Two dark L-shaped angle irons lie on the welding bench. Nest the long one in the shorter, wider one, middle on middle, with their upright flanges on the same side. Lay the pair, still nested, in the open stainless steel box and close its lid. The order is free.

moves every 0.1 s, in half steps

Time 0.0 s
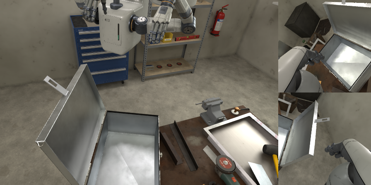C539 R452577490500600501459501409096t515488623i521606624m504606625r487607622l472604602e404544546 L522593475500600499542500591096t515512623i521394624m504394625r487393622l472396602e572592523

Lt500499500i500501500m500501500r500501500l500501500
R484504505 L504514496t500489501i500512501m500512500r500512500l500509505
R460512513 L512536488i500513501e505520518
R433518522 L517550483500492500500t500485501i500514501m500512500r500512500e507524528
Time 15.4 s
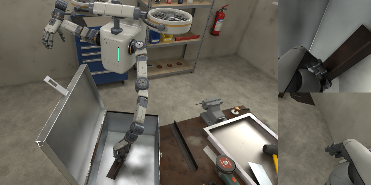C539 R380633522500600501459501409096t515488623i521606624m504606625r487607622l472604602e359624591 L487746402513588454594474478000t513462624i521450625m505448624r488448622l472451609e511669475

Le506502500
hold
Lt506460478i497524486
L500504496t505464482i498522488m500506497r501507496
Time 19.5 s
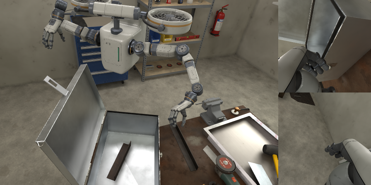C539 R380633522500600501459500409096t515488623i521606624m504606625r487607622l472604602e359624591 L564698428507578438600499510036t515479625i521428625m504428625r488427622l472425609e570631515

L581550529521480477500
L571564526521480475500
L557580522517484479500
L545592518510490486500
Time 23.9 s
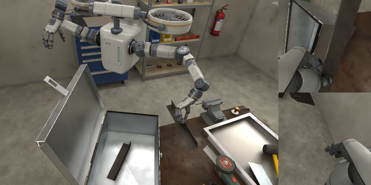C539 R380633522500600501459501409096t515488623i521606624m504606625r487607622l472604602e359624591 L569693432513582444595474484000t517457624i521443627m503447625r487452621l473450610e571634515

L421430477500512500500
L409452471498512500500
L401470469498512498500
L397484466500512498500t501460475r502506497
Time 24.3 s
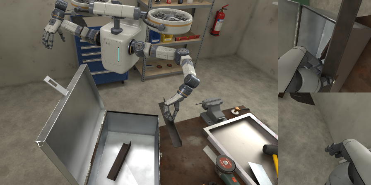C539 R380633522500600501459501409096t515488623i521606624m504606625r487607622l472604602e359624591 L549685426509582443593472475000t517457624i521443627m503447625r487452621l473450610e569635511

L399492467500512500500
L397496466498514500500
L399496469498512500500
L397494468498512500500t500460475i497533482r501506497
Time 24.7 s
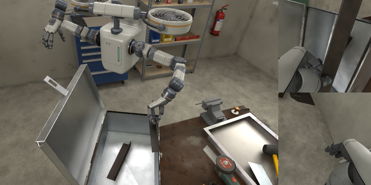C539 R380633522500600501459501409096t515488623i521606624m504606625r487607622l472604602e359624591 L526685418505581442590471467000t517457624i521443627m503447625r488452621l473450610e564643500

L397494468498512500500
L399496469498512498500
L399496469500512498500
L399502469
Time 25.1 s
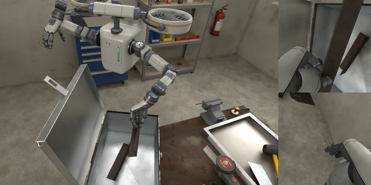C539 R380633522500600501459501409096t515488623i521606624m504606625r487607622l472604602e359624591 L504685411501581441586470460000t517457624i522443627m503447625r487452622l473450610e551650486

L401510471
L407532471t499460476r502507496
L419552475
L443578484
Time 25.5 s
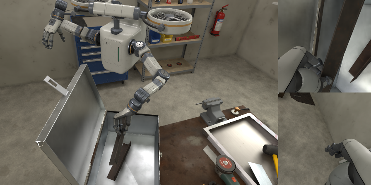C539 R380633522500600501459501409096t515488623i521606624m504606625r487607622l472604602e359624591 L485694405501581441586469459000t517457624i522443627m503447625r487452621l473450610e537655478

L464594491
L486604496
L496602500
L502600502
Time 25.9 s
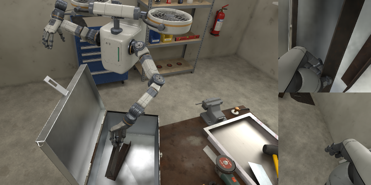C539 R380633522500600501459501409096t515488623i521606624m504606625r487607622l472604602e359624591 L482717404501581441586469459000t517457624i522443627m503447625r487452621l473450610e532663478

L502592504
L502568504t498460475
L500544504
L500516502
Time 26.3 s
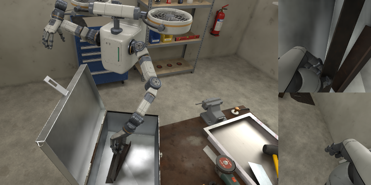C539 R380633522500600501459501409096t515488623i521606624m504606625r487607622l472604602e359624591 L482731404501581441586469459000t516457624i522443627m503447625r487452621l473450610e527669479

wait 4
Lt497461476i496533482
hold
L500492500
hold
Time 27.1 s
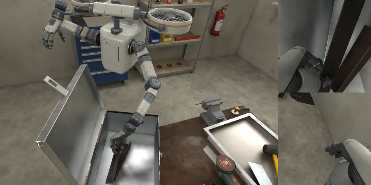C539 R380633522500600501459501409096t515488623i521606624m504606625r487607622l472604602e359624591 L482731404501581441586469459000t516457624i522444627m503447625r487452621l473450610e527670479

hold
hold
Le504490496
L498494502e508480492
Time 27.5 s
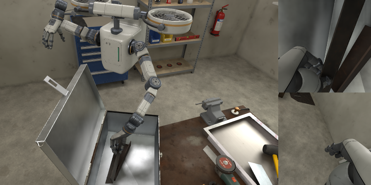C539 R380633522500600501459501409096t515488623i521606624m504606625r487607622l472604602e359624591 L482731404501581441586469459000t516457624i522444627m503447625r487452621l473450610e527669479

Le508476490
Le506476490
Le504476490
L500494502e504478492
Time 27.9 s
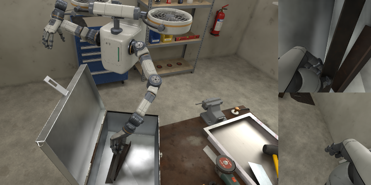C539 R380633522500600501459501409096t515488623i521606624m504606625r487607622l472604602e359624591 L482731404501581441586469459000t516457624i522444627m503447625r487451621l473450610e528664477

Lt496461476i496534481r502508496e502476490
L498494502500500502500e500476490
Le500476492
Le498476490
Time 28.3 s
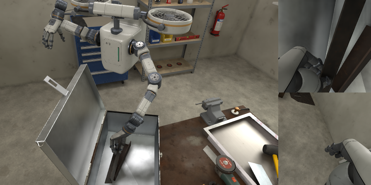C539 R380633522500600501459501409096t515488623i521606624m504606625r487607622l472604602e359624591 L482731404500581441586470459000t516457624i522444627m503447625r487451622l473450610e528659475

L500494500e496478492
L500500498500504500500e490490494
L500512498500512500500e478510493
L500526498500516500500e470526497
